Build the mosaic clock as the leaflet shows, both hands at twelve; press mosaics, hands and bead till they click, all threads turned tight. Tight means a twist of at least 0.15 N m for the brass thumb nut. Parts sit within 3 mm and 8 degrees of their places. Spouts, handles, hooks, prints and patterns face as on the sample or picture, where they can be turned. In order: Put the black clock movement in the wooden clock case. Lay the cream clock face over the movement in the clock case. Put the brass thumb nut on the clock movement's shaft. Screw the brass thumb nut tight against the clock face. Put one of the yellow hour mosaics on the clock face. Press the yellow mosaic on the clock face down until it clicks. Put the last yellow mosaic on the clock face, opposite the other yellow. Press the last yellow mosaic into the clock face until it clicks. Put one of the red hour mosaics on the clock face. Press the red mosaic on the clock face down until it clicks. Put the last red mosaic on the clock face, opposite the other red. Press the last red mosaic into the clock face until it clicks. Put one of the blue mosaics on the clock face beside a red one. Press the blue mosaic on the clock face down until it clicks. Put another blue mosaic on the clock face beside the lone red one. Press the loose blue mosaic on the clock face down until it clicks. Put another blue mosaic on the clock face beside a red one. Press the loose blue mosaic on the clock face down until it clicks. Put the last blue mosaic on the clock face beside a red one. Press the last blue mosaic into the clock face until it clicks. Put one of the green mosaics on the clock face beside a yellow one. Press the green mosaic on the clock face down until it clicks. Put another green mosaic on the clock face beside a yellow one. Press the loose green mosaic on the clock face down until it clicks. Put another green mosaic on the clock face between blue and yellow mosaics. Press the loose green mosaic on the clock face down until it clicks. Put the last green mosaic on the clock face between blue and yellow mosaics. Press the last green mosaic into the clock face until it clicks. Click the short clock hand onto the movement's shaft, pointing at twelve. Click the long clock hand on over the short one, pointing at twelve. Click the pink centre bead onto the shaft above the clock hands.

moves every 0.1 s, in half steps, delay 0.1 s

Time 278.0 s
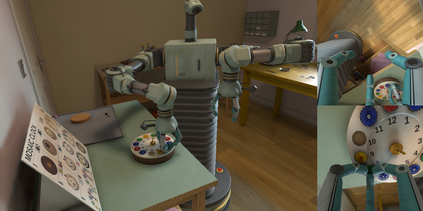C522 R507628450500600500532500595012t500486631i512507631m488507631e455563497 L574601468500600500524500403079t500548647i542476647m459476646e643541477

Rt500499501
R498514504t500498502i502501502m498501502
R498508504t500496502i504502502m496502502
R498496504t500495502i505503502m495503502
R498484504t500494502m494503502
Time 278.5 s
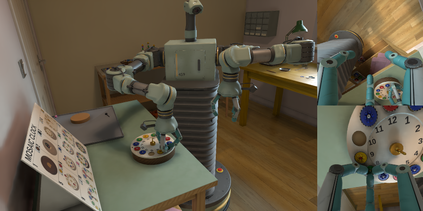C522 R507628450500600500532500595013t500485631i512507630m488507631e455563497 L574601468500600500524500403079t500548647i542476647m459476646e643541477

R498478504t500494502i506504503m494503502
R498476504t500497501i503502501m497501501
R498482504t500499500i501501500m499500500
Rt500501500m501500500
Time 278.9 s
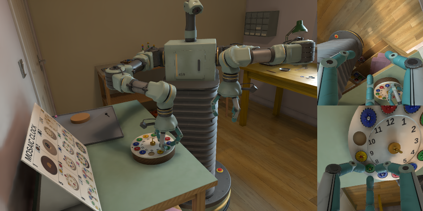C522 R507625450500600500532500595026t500479633i518510633m482510633e455561497 L573601468500600500524500403079t500548647i542476647m459476646e643541477

R500494503
hold
Ri500499500
hold
R500494503
R498490501
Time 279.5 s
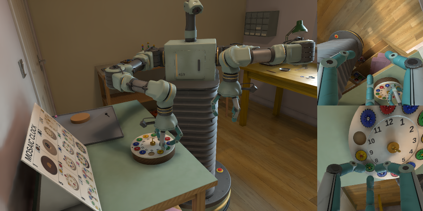C522 R507625450500600500532500595025t500480633i518510633m483510633e455560497 L574601468500600500524500403079t500548647i542476647m459476646e643541477

R495474504
R490454506
R466442516
R433442532500502500500
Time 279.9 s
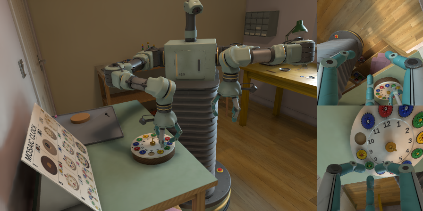C522 R506620450500600500532500595025t500480633i518510633m483510633e454558497 L574601468500600500524500403079t500548647i542476647m459476646e643541477

R393456548t500495500i504503500m495503500
R368474559500504500500
R354488567500506500500i504503500
R349496568500506500500t500498500m498501500
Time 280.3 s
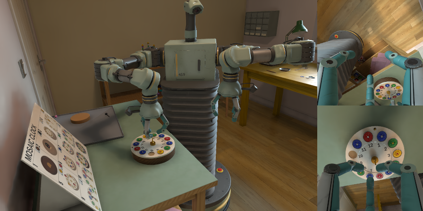C522 R490614457500600500534500594033t500476633i521512633m479512633e442553505 L574601468500600500524500403079t500548647i542476647m459476646e643541477

R348498569500508500500
R348498569500508500500
R351498569500508500500
R351498569501510502500
